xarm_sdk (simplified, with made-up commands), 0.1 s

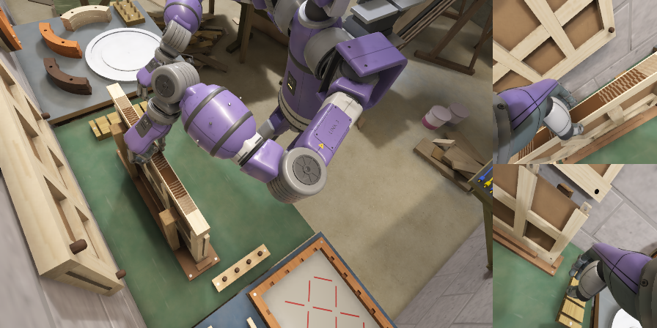R 457 -181 182, 0 0 -100, 98 18 0, 20, tips 15 29 124, 24 64 125, 7 65 125, -10 40 66. L 530 126 330, -16 -2 -99, -97 -16 16, 26, tips 14 -26 124, 23 -67 125, 4 -67 125, -11 -43 56. Base. Camera 558 517 927, -33 -40 -85, -89 42 15
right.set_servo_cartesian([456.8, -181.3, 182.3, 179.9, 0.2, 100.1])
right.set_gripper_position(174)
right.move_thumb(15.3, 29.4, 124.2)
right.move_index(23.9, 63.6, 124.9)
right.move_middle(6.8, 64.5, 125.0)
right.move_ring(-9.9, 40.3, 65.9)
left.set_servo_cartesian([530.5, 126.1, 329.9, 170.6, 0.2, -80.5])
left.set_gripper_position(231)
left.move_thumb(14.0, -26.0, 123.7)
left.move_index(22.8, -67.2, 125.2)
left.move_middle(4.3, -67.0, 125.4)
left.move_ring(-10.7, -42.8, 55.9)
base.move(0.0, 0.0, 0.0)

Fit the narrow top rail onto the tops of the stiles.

right.set_servo_cartesian([456.6, -181.1, 182.0, 179.9, 0.2, 100.1])
right.move_thumb(15.4, 29.9, 124.2)
right.move_index(23.9, 63.7, 124.9)
right.move_middle(6.7, 64.6, 125.0)
right.move_ring(-9.9, 40.3, 66.0)
left.set_servo_cartesian([529.3, 125.5, 322.9, 171.1, -0.1, -80.5])
left.set_gripper_position(101)
left.move_thumb(18.9, -69.1, 103.7)
left.move_index(20.4, -43.1, 116.1)
left.move_middle(5.1, -44.1, 114.9)
base.move(-0.1, 0.1, 0.0)
